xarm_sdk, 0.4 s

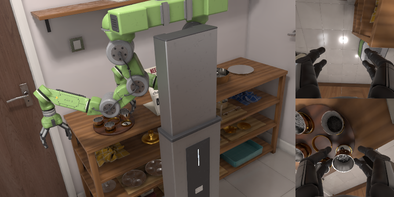R 367 101 94, -1 0 -100, -55 -84 1, 66, tips 18 -41 147, 18 41 146, -18 30 147, -18 -38 147. L 278 526 121, 0 0 -100, 1 -100 0, 99, tips 18 58 147, 18 -58 147, -18 -58 146, -18 58 146. Base. Camera -981 657 883, 79 -42 -45, -51 -86 -9
right.set_servo_cartesian([366.7, 100.7, 93.6, 179.6, 0.2, -33.2])
right.set_gripper_position(444)
right.move_thumb(18.4, -40.8, 147.1)
right.move_index(18.4, 41.1, 146.4)
right.move_middle(-18.4, 30.1, 146.6)
right.move_ring(-18.4, -37.6, 147.0)
left.set_servo_cartesian([277.8, 525.6, 120.9, -179.8, 0.2, 0.8])
left.set_gripper_position(671)
left.move_thumb(18.2, 57.7, 147.0)
left.move_index(18.4, -57.8, 146.7)
left.move_middle(-18.4, -57.9, 146.5)
left.move_ring(-18.4, 57.9, 146.5)
base.move(0.0, 0.0, 0.0)

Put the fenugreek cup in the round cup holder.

right.set_servo_cartesian([366.0, 100.8, 56.7, 179.9, -0.1, -33.2])
right.move_thumb(18.4, -40.7, 147.1)
right.move_index(18.4, 41.5, 146.6)
right.move_middle(-18.4, 18.2, 144.0)
right.move_ring(-18.4, -26.9, 145.7)
left.set_gripper_position(672)
left.move_thumb(18.1, 57.6, 147.0)
left.move_index(18.4, -58.1, 146.7)
left.move_middle(-18.4, -57.8, 146.9)
left.move_ring(-18.4, 57.9, 146.9)
